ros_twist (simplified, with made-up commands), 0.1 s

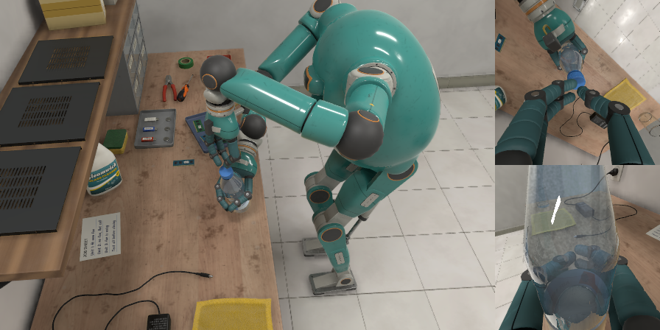R 449 386 99, 36 83 -42, 92 -40 1, 0, tips 0 -11 144, 12 4 145, -12 2 144. L 449 390 261, 0 0 -100, -58 81 0, 0, tips 0 8 145, 12 -9 147, -12 -10 147. Camera 446 1161 965, -5 -73 -68, -100 8 -2

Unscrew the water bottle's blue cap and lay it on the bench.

right_twist: {linear: {x: -0.003, y: -0.004, z: 0.000}, angular: {x: 0.00, y: 0.00, z: 0.00}}
right_gripper: {position: 0.000}
right_thumb: {thumb_x: 0.000, thumb_y: 0.000, thumb_z: 0.000}
right_index: {index_x: 0.000, index_y: 0.000, index_z: 0.000}
right_middle: {middle_x: 0.000, middle_y: 0.000, middle_z: 0.000}
left_twist: {linear: {x: 0.001, y: 0.001, z: 0.011}, angular: {x: 0.00, y: -0.01, z: -0.06}}
left_gripper: {position: 0.008}
left_thumb: {thumb_x: 0.000, thumb_y: 0.078, thumb_z: -0.002}
left_index: {index_x: 0.000, index_y: -0.069, index_z: -0.001}
left_middle: {middle_x: 0.000, middle_y: -0.069, middle_z: -0.002}
